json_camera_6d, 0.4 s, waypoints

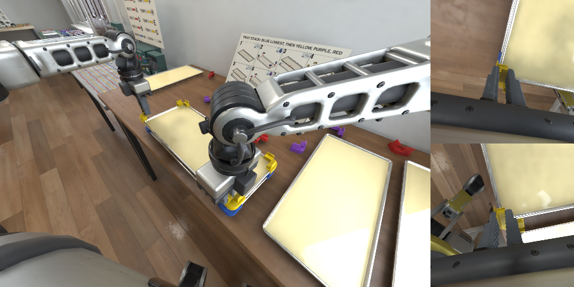R 25 111 330, 0 70 71, 73 -49 48, 12. L -256 -122 558, 0 70 71, 69 52 -51, 12. Base. Camera 1281, 0 -70 -71
{"right": {"position": [0.025, 0.111, 0.330], "rotation": [-0.687, -0.517, 0.511, 0.727, -0.489, 0.482], "gripper": 0.012}, "left": {"position": [-0.256, -0.122, 0.558], "rotation": [0.723, -0.493, 0.483, 0.690, 0.517, -0.506], "gripper": 0.012}, "base": [0.000, 0.000, 0.000]}

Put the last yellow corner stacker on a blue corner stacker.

{"right": {"position": [0.025, 0.117, 0.343], "rotation": [-0.685, -0.519, 0.511, 0.728, -0.484, 0.485], "gripper": 0.000}, "left": {"position": [-0.252, -0.113, 0.568], "rotation": [0.722, -0.495, 0.483, 0.692, 0.516, -0.505], "gripper": 0.000}, "base": [-0.001, 0.000, 0.000]}
